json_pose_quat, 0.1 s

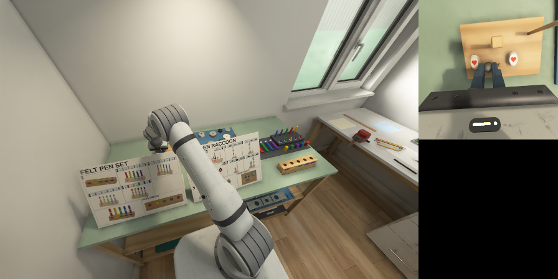R 700 230 55, 25 -5 -97, -19 -98 0, 14. Base. Camera 0 124 755, 70 -23 -68, -31 -95 0
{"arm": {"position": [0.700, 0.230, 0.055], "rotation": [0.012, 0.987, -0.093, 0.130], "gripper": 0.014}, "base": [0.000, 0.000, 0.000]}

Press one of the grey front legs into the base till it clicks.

{"arm": {"position": [0.700, 0.230, 0.052], "rotation": [0.013, 0.988, -0.093, 0.126], "gripper": 0.007}}
